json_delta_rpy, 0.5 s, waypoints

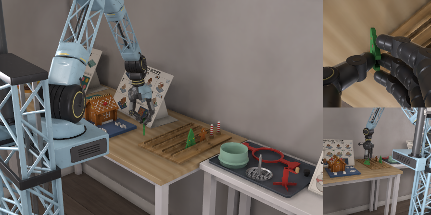R 602 266 117, 11 -7 -99, 81 -57 13, 2, tips 0 -14 175, 30 7 177, 0 11 179, -30 6 177. Camera -539 -1314 908, 58 73 -35, 79 -62 1

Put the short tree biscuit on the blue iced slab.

{"arm": {"position": {"x": -9.3, "y": 104.5, "z": 1.6}, "rotation": {"roll": -0.5, "pitch": -0.5, "yaw": 21.6}, "grip": 0.00, "thumb": {"thumb_x": 0.0, "thumb_y": 4.8, "thumb_z": -2.1}, "index": {"index_x": 0.0, "index_y": -0.1, "index_z": 0.0}, "middle": {"middle_x": 0.0, "middle_y": -8.0, "middle_z": -3.0}, "ring": {"ring_x": 0.0, "ring_y": -0.1, "ring_z": 0.0}}}
